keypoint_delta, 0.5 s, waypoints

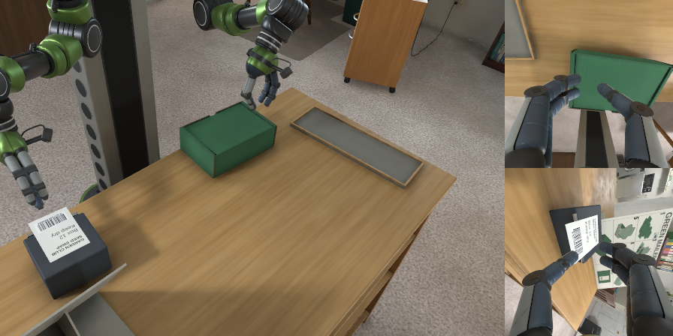R -369 627 541, 56 50 -66, 32 -86 -39, 30, tips 0 -25 146, 12 23 147, -12 23 147. L 71 599 891, 3 100 -3, -72 0 -70, 24, tips 0 21 146, 12 -20 146, -12 -20 147. Base. Camera 746, 6 68 73, 100 -9 0

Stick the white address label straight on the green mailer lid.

R509530495498504502501496499i500500500m500500500 L500500500497500497503500503t500500500i500500500m500500500 B500500500
